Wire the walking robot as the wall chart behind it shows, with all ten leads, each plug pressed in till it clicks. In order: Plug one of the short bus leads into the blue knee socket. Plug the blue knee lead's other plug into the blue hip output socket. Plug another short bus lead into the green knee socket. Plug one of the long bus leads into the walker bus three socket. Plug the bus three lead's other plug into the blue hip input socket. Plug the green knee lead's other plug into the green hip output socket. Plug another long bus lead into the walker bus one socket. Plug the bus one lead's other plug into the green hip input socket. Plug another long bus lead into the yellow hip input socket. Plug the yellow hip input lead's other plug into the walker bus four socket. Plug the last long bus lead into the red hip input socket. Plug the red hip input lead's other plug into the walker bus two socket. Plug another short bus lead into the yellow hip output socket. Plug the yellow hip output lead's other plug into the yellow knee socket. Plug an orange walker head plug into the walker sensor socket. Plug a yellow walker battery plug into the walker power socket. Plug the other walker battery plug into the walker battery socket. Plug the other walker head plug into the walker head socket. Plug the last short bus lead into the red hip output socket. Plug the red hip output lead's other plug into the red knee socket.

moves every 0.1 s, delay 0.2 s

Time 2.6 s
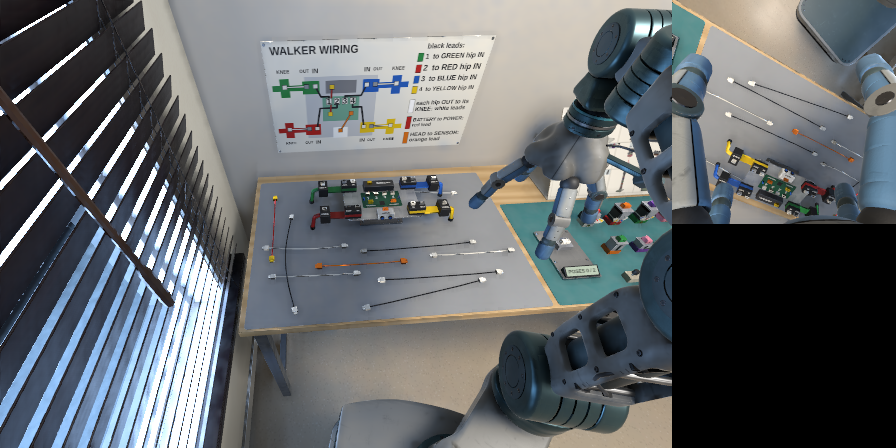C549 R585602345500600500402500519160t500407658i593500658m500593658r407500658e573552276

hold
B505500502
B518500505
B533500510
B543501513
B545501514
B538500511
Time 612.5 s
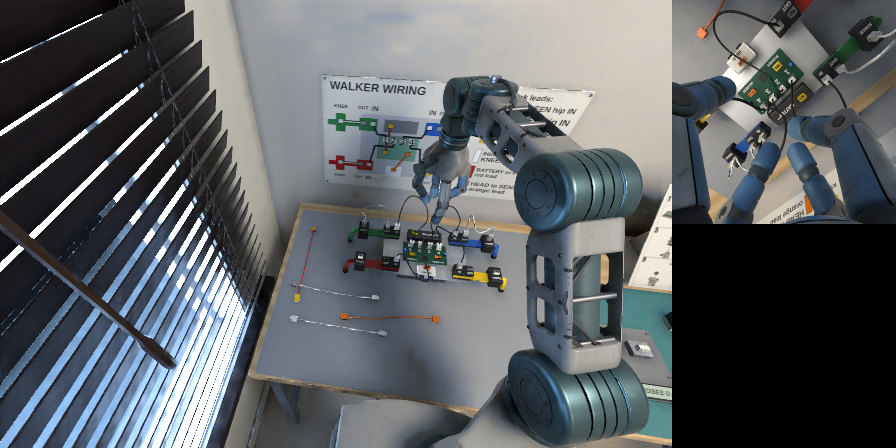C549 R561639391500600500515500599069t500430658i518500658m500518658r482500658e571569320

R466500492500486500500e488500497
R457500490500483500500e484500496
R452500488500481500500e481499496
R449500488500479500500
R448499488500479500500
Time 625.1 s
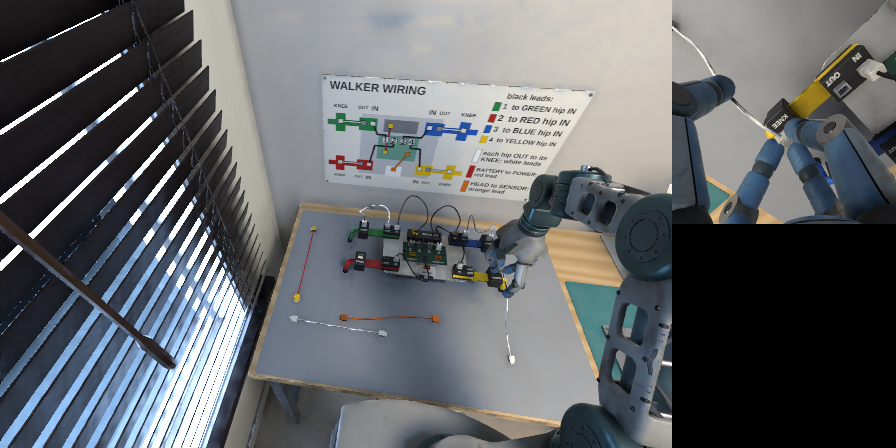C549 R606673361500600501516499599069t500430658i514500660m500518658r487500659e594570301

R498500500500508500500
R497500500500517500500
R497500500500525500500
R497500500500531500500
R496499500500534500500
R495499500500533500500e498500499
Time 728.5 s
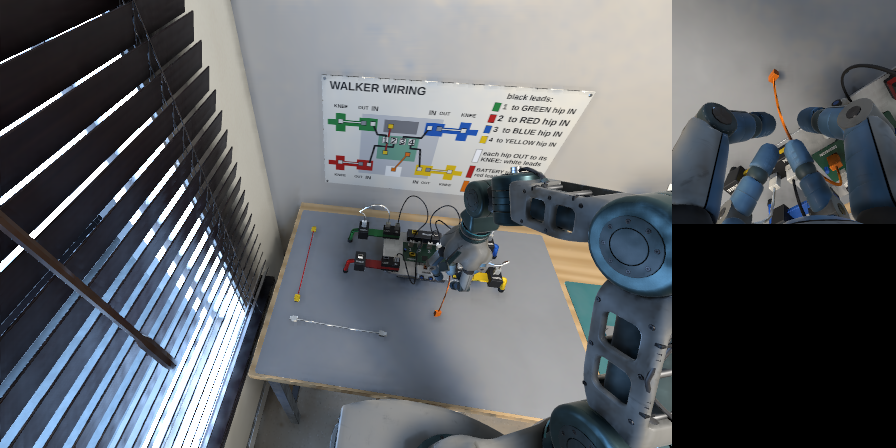C549 R571666353501600500500500600018t500476657i530500658m500514658r480500658e579561293

R469475483499492500500
R459480481499491500500
R456484480500492500500
R463488484500493500500
R473492488499495500500
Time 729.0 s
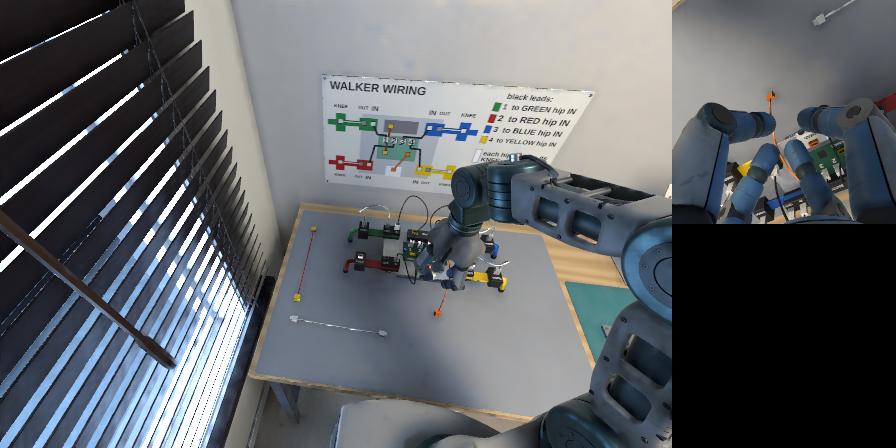C549 R552652343501600500484500599018t500476657i530500658m500514658r480500658e576556283

R486496494
hold
R500500500
hold
Rt500488500i493500501m500504500
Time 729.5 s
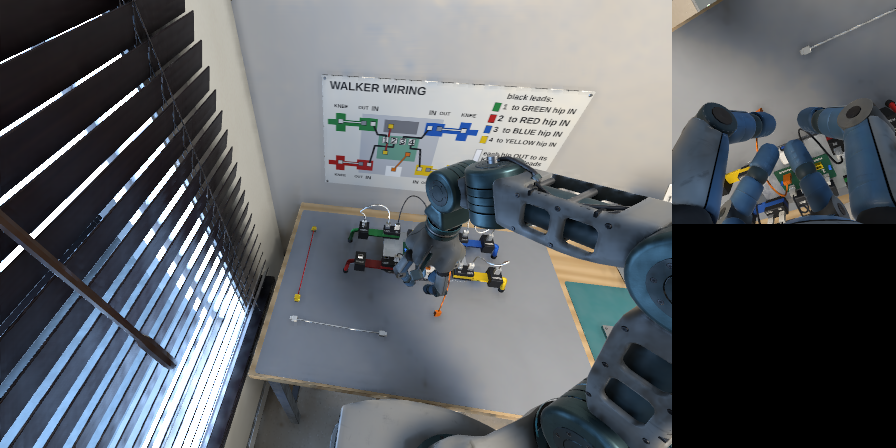C549 R547651340501600499481501598018t500476657i530500658m500514658r480500658e575555282

Rt500484502
Rt500480503i493500500
Rt500479502i494500499
Rt500481501
Rt500482499
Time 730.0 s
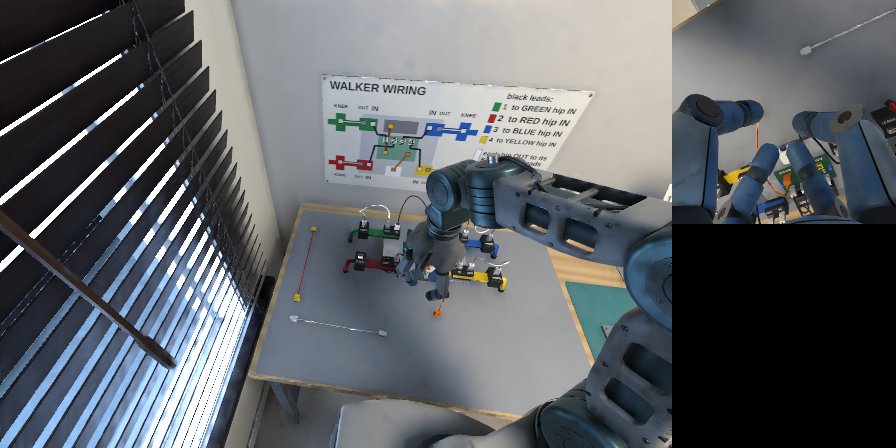C549 R547651341501600499481501598048t500451660i522500658m500517658r480500658e575555282

Rt500483498
Rt500487498
Rt500493498
Rt500497499
hold
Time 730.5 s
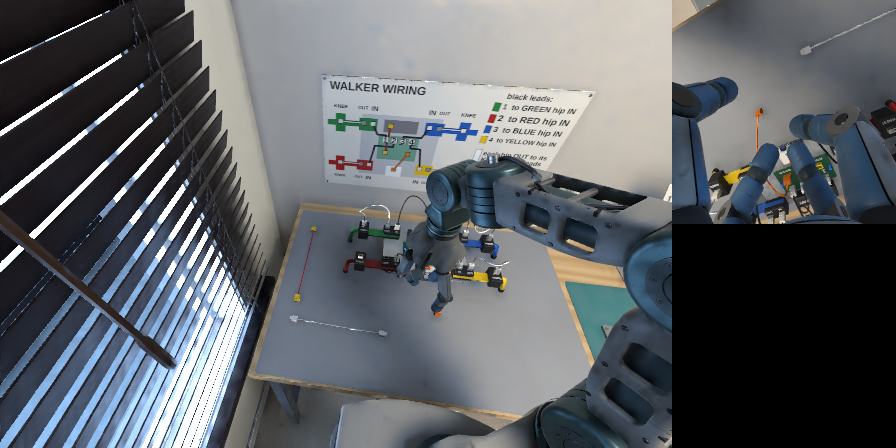C549 R547651341501600499481501598068t500430658i520500658m500518658r480500658e575555282

hold
R493501501501493501500
R486503503501485502500
R478506505501477501500e491505508
R473507507500471500500e487507512
R470507506500467500500
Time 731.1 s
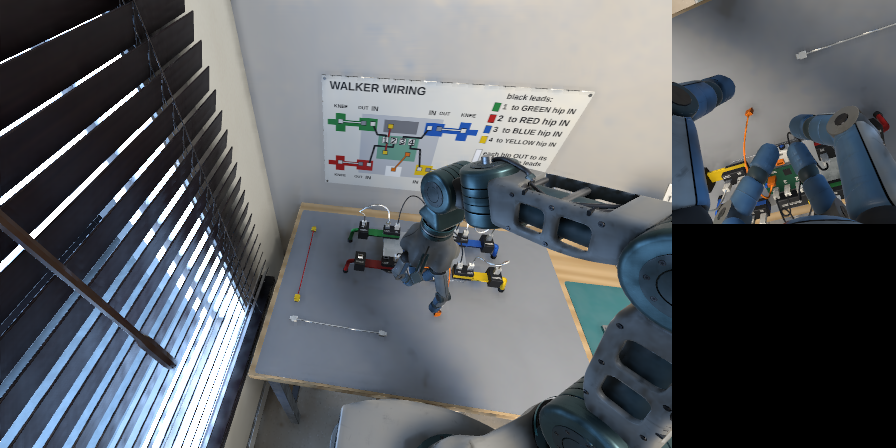C549 R542652342500600500462500592069t500430658i520500658m500518658r480500658e573556284

R469507507500466501500
R469508508500467501500
R469508507501467500500
R469508507501466500500
R469508506500466500500
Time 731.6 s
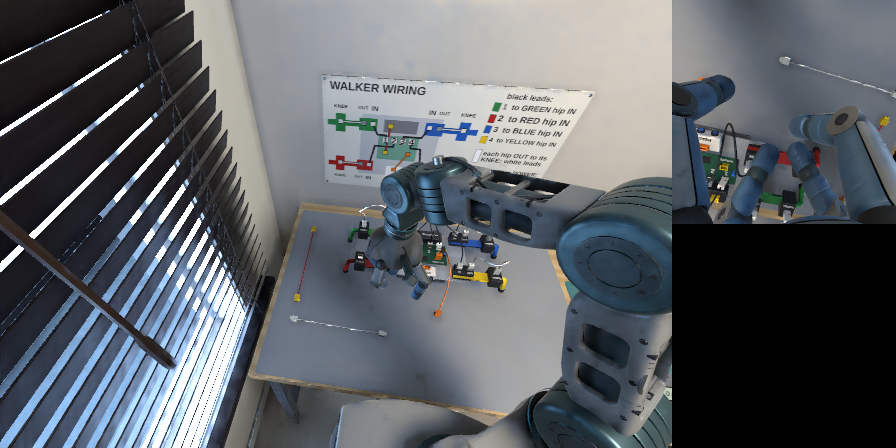C549 R525656346500600500415500553069t500430658i520500658m500518658r480500658e564559293

R469507507500467500500
R469507507501467500500
R469508507501466500500
R469508507501466501500
R469508507500467501500
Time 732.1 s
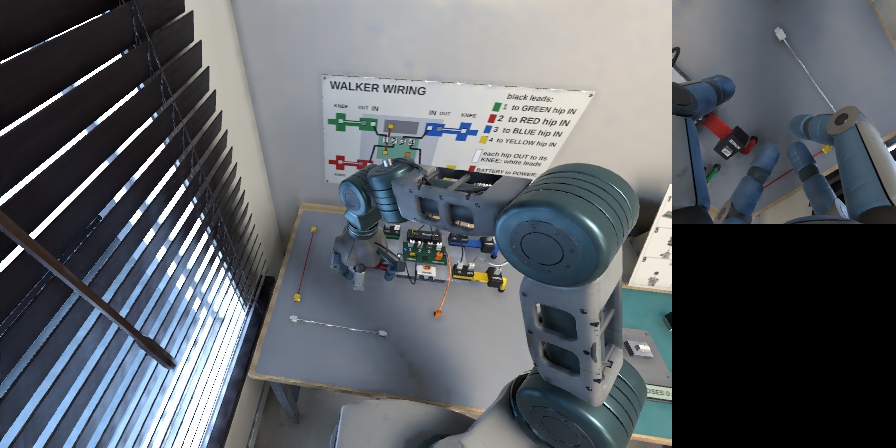C549 R509660350500600500400500492069t500430658i520500658m500518658r480500658e553563302

R469507507500467500500e478513513
R469507507501466500500
R469508506501466500500
R469508507501467500500
R469508507500467500500
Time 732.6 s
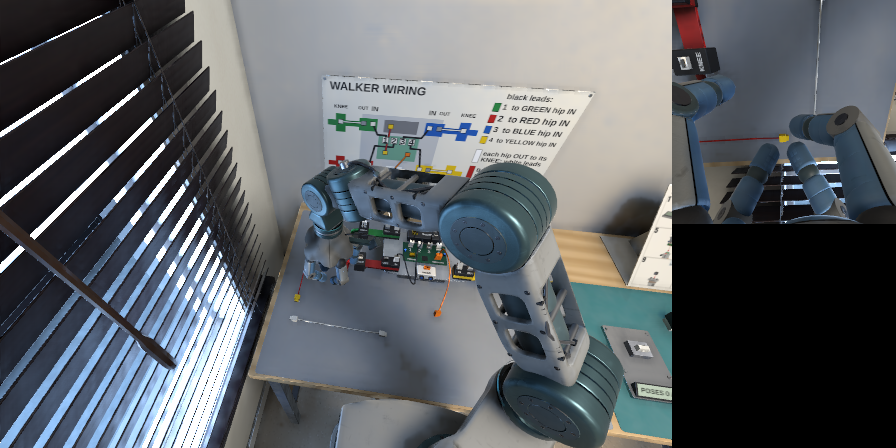C549 R490665354500600500428500430069t500430658i520500658m500518658r480500658e541569310

R469507507500467501500
R470509507501467501500
R475515505501472500500
R481522504501479500500
R488529503501487501500
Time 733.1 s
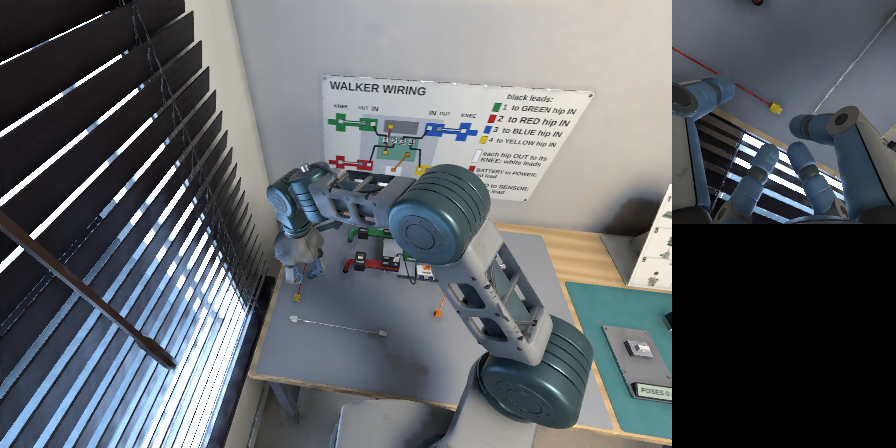C549 R475671357500600500477500403069t500430658i520500658m500518658r480500658e528575316

R494534501500494501500
R498536500
R500536500
R500533500
R500528500
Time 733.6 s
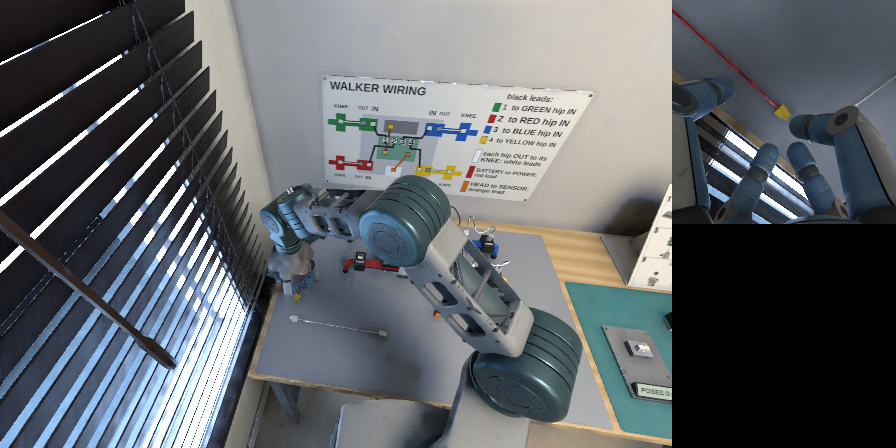C549 R473690358500600499486499401069t500430658i520500658m500518658r480500658e521584321

R500516500501500500500e499513500
Re501506498
hold
hold
R499505503500502500500
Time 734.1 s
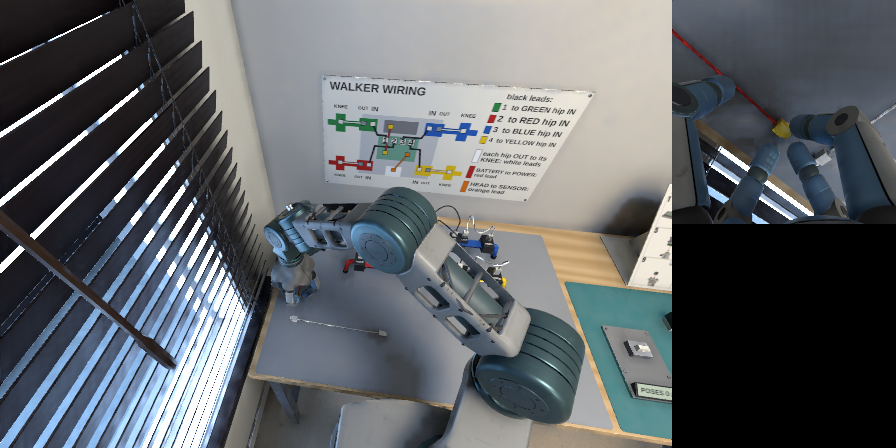C549 R473695358500600500486500401069t500430658i520500658m500518658r480500658e520589322

R498509505500503500500
R498510504
R499508501
R500506499
R500505498
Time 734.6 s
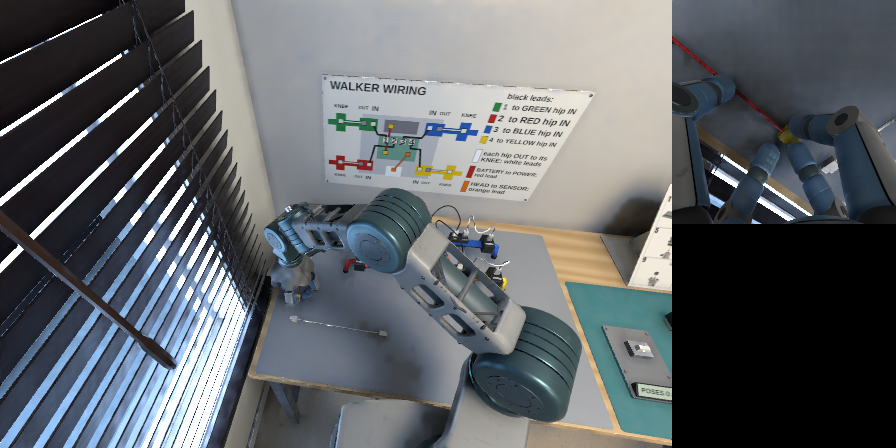C549 R472699359500600500483500401069t500430658i520500658m500518658r480500658e518591323

R500505498m500500499
R500505498m500501499
R500506499m500503500
R500506500m500505502
Rm500507504
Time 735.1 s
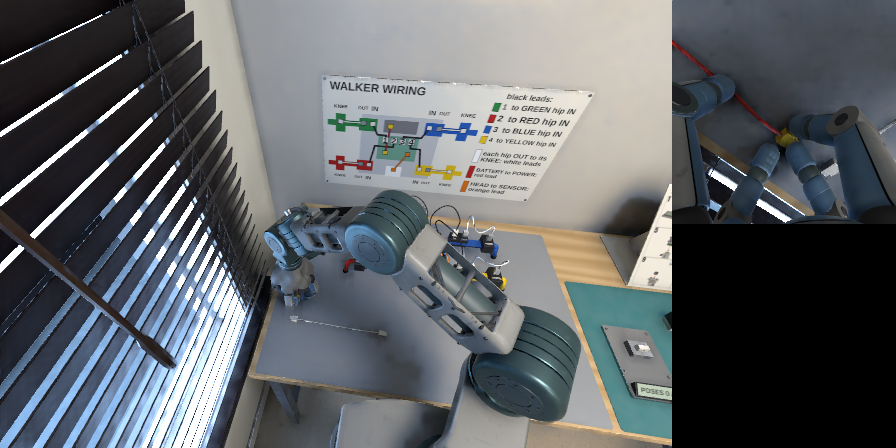C549 R472701358500600500483500401067t500429658i520500658m500516655r480500658e517592324

Rm500505503
Rm500504503
R501505500m500502503
Ri494500500m500501502r506500500
hold
Ri494500500m500503503r506500500
Ri493500500m500504503r505500500
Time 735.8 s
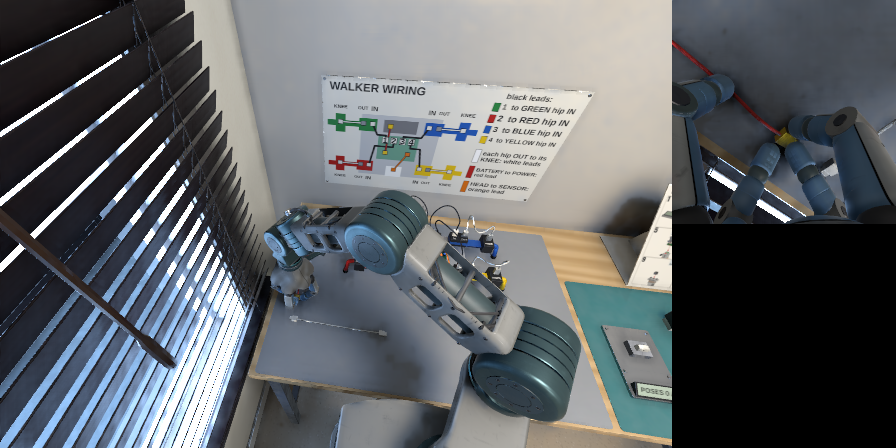C549 R472701358500600500483500401067t500429658i517500658m500515655r484500658e517592324

Ri494500500m500505503r507500499
Ri493500499m500507504r508500498
Ri490500497m500509504r510500496
Ri488500494m500511504r512500494
Ri486500494m500512505r513500494
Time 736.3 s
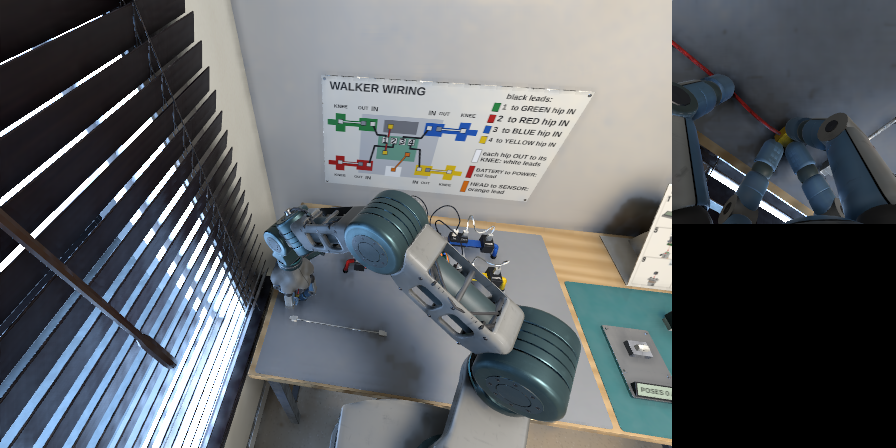C549 R472700358500600500483500401070t500429658i515500660m500518658r486500660e517592324

hold
Ri494500497m500493497r504500497
Rm500489495
Ri494500496m500487494r505500497
R500505501i492500495r508500495
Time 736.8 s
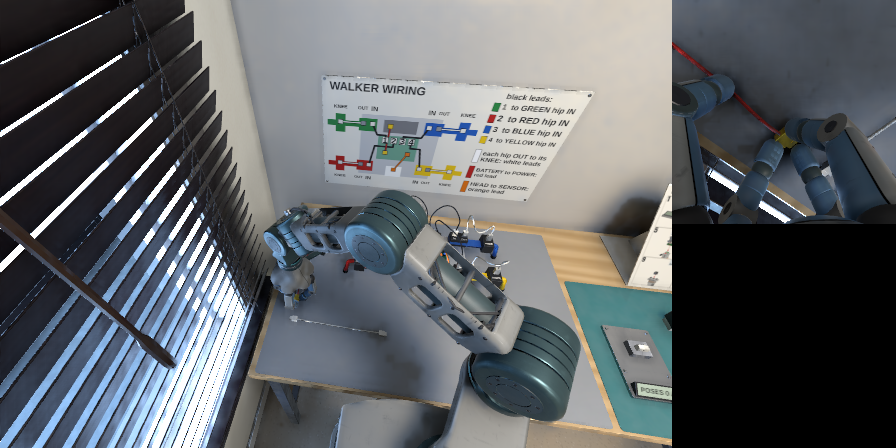C549 R472701358500600500483500401070t500429658i515500659m500518658r485500659e517592324

R500500501i489500494r511500494
R500493501i487500494m500494497r513500494
R500486500
R501480499i494500499m500508504r505500499
R501469500i491500497m500512505r508500498
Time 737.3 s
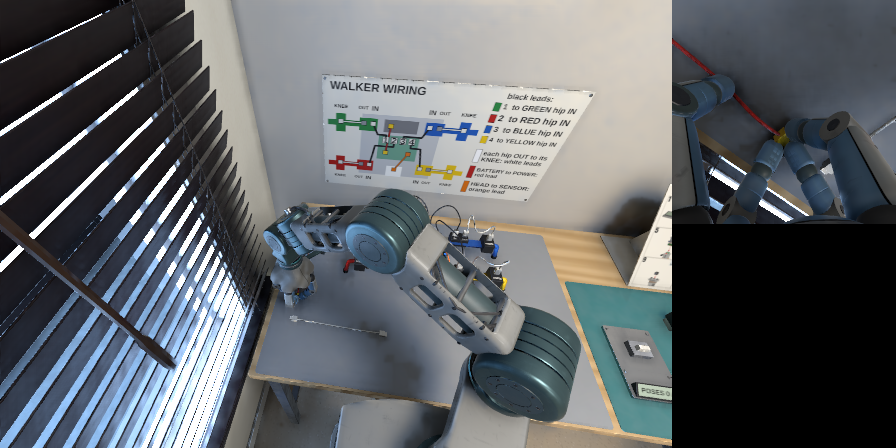C549 R472697358500600500483500401065t500429658i515500659m500513655r486500658e518590323

R502458500i490500496m500514505r510500497
R503447499i487500494r512500495
R503440500i486500493m500498499r513500493e515476490
R502436500m500493498r512500494e517478488
R503437499499501500500
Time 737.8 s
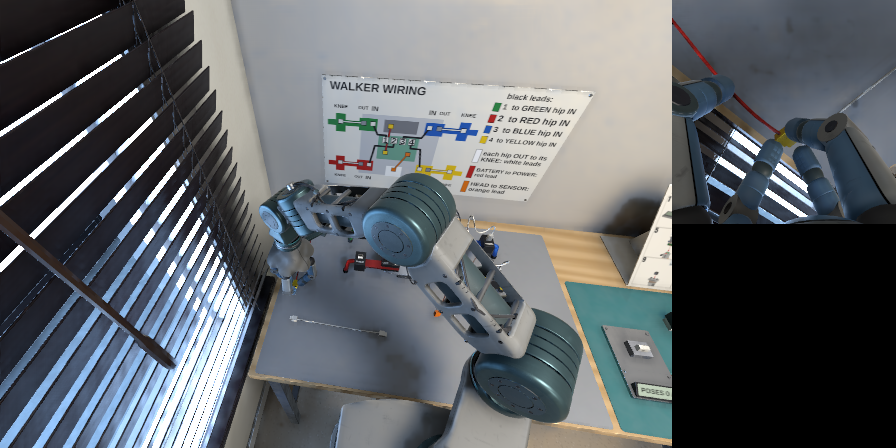C549 R473674358499600500483500401078t500429658i514500659m500526660r485500660e525578318

R506440498499507500500
R511446496499514499500
R519460493500525499500
R525475490500534499500
R528486489499539500500
